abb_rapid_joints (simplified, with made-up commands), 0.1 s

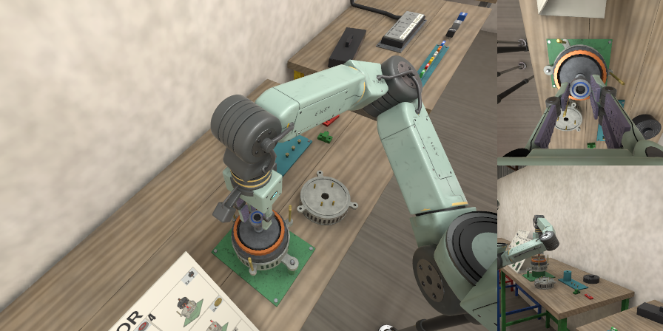R joints 31 111 -59 115 -58 106 -9, 529 198 205, 1 1 -100, 97 23 2, 32. Torso joints 618. Base. Camera 311 326 700, 53 -31 -79, -61 -79 -10
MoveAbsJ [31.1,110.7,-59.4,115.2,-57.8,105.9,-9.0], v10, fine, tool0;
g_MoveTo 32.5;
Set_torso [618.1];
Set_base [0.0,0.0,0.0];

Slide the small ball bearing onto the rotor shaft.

MoveAbsJ [31.3,109.7,-60.8,116.6,-58.7,104.9,-8.7], v80, fine, tool0;
g_MoveTo 0.0;
Set_torso [617.2];
Set_base [0.0,-0.2,0.0];
